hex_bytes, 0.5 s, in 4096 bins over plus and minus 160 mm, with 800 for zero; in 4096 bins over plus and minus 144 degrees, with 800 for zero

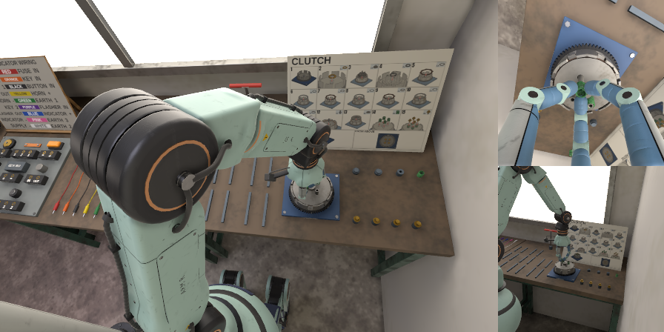R 32 701 307, 0 100 0, 26 0 97, 11, tips 0 -14 146, 12 7 146, -12 6 146. Base. Camera 810, -16 87 47, 98 18 0

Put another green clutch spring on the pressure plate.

80380085F800800800FFF800800800800800800800800800800800800
